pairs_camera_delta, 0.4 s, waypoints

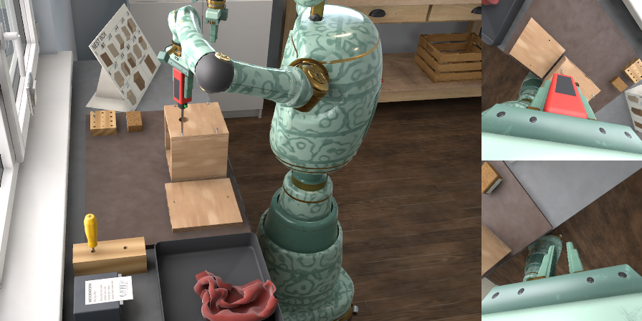R -101 -458 2167, -9 81 58, 17 -57 81, 20. L -169 -205 1696, -9 81 58, -64 -49 59, 42. Base. Camera 1215, 6 -80 -59

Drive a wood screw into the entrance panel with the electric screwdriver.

R: position x=-2 y=+0 z=+0 rotation rx=+0.0 ry=+0.1 rz=-0.1 | L: position x=-2 y=+8 z=+6 rotation rx=+0.2 ry=+0.8 rz=+0.0 grip=-10 | base forward=+0 left=+0 turn_left=+0.0
